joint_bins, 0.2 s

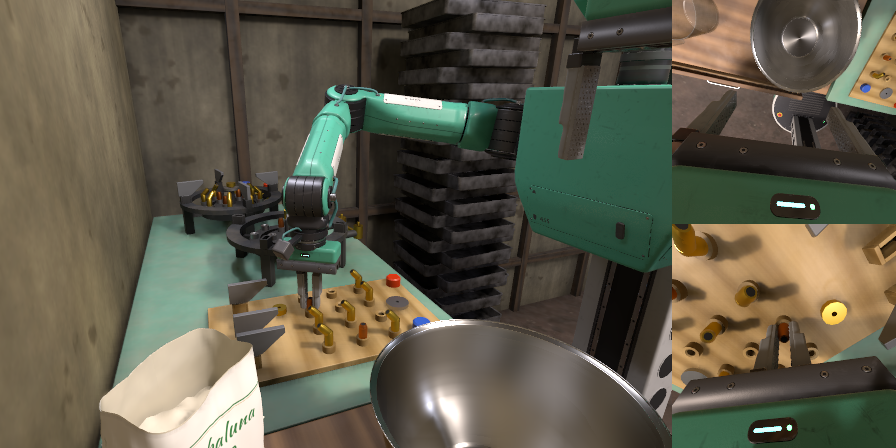R joints 101 34 -117 95 -83 69 4, 614 -175 42, 0 0 -100, 81 -59 0, 13. L joints 137 51 -112 105 122 -98 50, 507 278 377, 0 0 -100, 0 -100 0, 110. Torso joints 571. Base. Camera 828 445 420, -38 -87 -32, -92 40 0

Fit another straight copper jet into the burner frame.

135 128 126 130 134 129 127 1 128 128 128 128 128 128 128 255 128 128 128 128
